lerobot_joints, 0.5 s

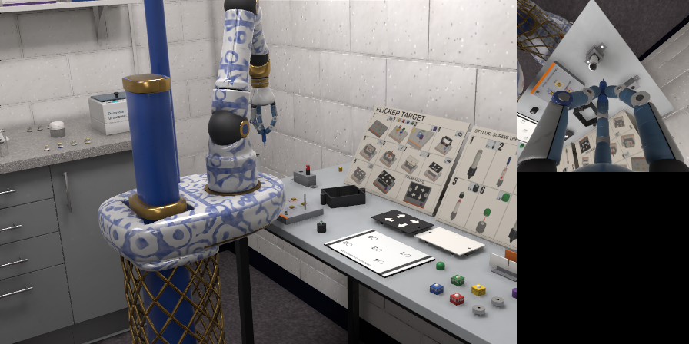R joints -28 15 21 113 -8 50 37, 345 295 227, 4 3 -100, 96 28 4, 8, tips 0 -12 146, 10 6 146, -10 6 146. Torso joints 571. Base. Camera -712 -1475 712, 48 83 -29, 86 -52 -5
{"j1.pos": -28.2, "j2.pos": 15.4, "j3.pos": 20.7, "j4.pos": 113.3, "j5.pos": -7.8, "j6.pos": 49.8, "j7.pos": 37.0, "grip.pos": 6, "thumb_x.pos": 0.0, "thumb_y.pos": -12.4, "thumb_z.pos": 146.1, "index_x.pos": 10.4, "index_y.pos": 6.0, "index_z.pos": 146.1, "middle_x.pos": -10.4, "middle_y.pos": 6.3, "middle_z.pos": 146.3, "t1.pos": 571.4, "forward.pos": 0.0, "left.pos": 0.0, "turn_left.pos": 0.0}

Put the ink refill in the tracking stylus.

{"j1.pos": -29.3, "j2.pos": 15.4, "j3.pos": 21.2, "j4.pos": 114.3, "j5.pos": -7.0, "j6.pos": 51.8, "j7.pos": 38.8, "grip.pos": 0, "thumb_x.pos": 0.0, "thumb_y.pos": -0.3, "thumb_z.pos": 139.9, "index_x.pos": -5.6, "index_y.pos": -3.2, "index_z.pos": 136.1, "middle_x.pos": 5.7, "middle_y.pos": -3.5, "middle_z.pos": 136.1, "t1.pos": 571.4, "forward.pos": 0.0, "left.pos": 0.0, "turn_left.pos": 0.0}
